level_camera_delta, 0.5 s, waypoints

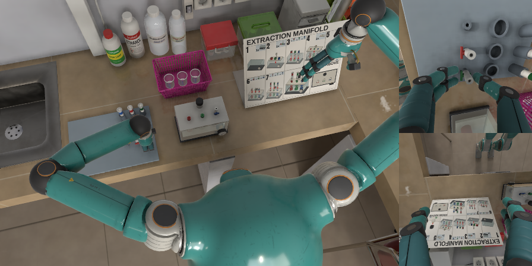R 389 769 538, -1 100 0, -97 -1 -23, 126, tips 0 -75 146, 12 74 147, -12 74 147. L -199 1116 456, -6 98 21, -21 -22 95, 25, tips 0 22 146, 12 -20 147, -12 -20 147. Base. Camera 1156, 0 92 40, 100 -1 0

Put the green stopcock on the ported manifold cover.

R500500500 L500501500500500500488t500494500i500505500m500506500 B500500500
